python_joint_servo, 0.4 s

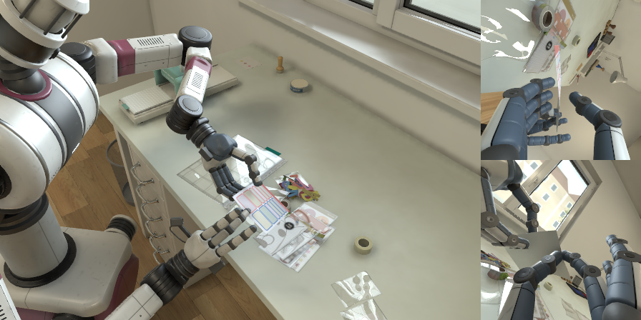R joints 61 39 105 109 -100 47 3, 632 -34 131, 69 51 50, 15 -79 60, 0, tips 0 -6 145, 23 78 145, 0 6 149, -23 78 145. L joints 105 49 89 135 19 56 99, 633 55 130, 74 -49 -46, 59 16 79, 26, tips 0 23 145, 23 -18 146, 0 -21 146, -23 -21 146. Torso joints 72. Camera 760 -662 835, -15 74 -65, 98 17 -3
right.servo_j([1.056, 0.677, 1.841, 1.906, -1.750, 0.828, 0.047])
right.gripper.move(0.000)
right.move_thumb(0.000, -0.006, 0.145)
right.move_index(0.023, 0.078, 0.145)
right.move_middle(0.000, 0.006, 0.149)
right.move_ring(-0.023, 0.078, 0.145)
left.servo_j([1.826, 0.862, 1.546, 2.349, 0.333, 0.976, 1.736])
left.gripper.move(0.026)
left.move_thumb(0.000, 0.023, 0.145)
left.move_index(0.023, -0.018, 0.146)
left.move_middle(0.000, -0.021, 0.146)
left.move_ring(-0.023, -0.021, 0.146)
torso.move(0.072)

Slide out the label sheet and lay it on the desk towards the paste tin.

right.servo_j([1.056, 0.676, 1.841, 1.905, -1.750, 0.829, 0.047])
right.move_thumb(0.000, 0.019, 0.130)
right.move_middle(0.000, -0.035, 0.119)
left.gripper.move(0.014)
left.move_thumb(0.000, 0.017, 0.145)
left.move_index(0.023, -0.010, 0.147)
left.move_middle(0.000, -0.014, 0.146)
left.move_ring(-0.023, -0.015, 0.146)
